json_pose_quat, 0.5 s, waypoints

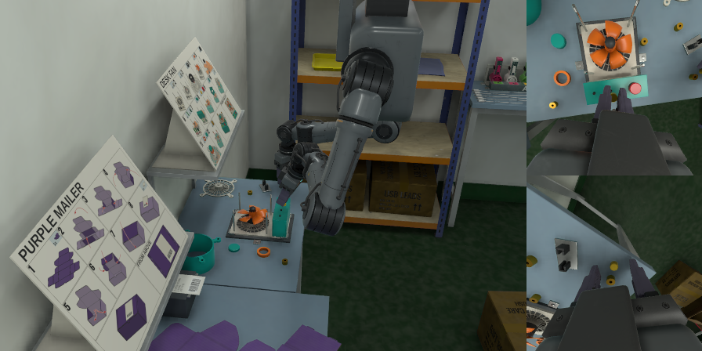R 285 -295 29, 0 0 -100, -70 -71 0, 54. L 270 -5 124, 36 -10 -93, -29 -96 0, 15. Base. Camera 101 1527 1134, 13 -85 -51, -99 -15 0
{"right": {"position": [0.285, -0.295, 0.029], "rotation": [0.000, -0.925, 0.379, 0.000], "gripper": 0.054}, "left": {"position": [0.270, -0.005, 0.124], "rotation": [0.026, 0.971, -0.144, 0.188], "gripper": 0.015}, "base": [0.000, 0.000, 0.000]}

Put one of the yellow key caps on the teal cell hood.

{"right": {"position": [0.285, -0.296, 0.029], "rotation": [0.000, -0.923, 0.384, -0.001]}, "left": {"position": [0.277, -0.003, 0.113], "rotation": [0.026, 0.970, -0.146, 0.191], "gripper": 0.009}}
